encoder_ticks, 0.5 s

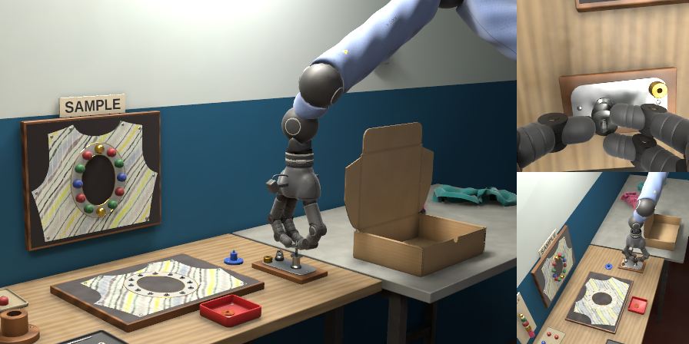R joints 127 9 -129 104 -50 28 -155, 726 38 63, -1 0 -100, 92 -39 0, 9, tips 0 -19 159, 15 15 160, -15 11 160. Torso joints 495. Camera 10 1419 526, 50 -84 -19, -86 -51 2
3492,2150,576,3235,1475,2366,289,9,0,-19,159,15,15,160,-15,11,160,495

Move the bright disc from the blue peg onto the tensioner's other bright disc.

3477,2148,572,3236,1481,2348,291,0,0,-16,157,15,13,159,-15,9,159,495
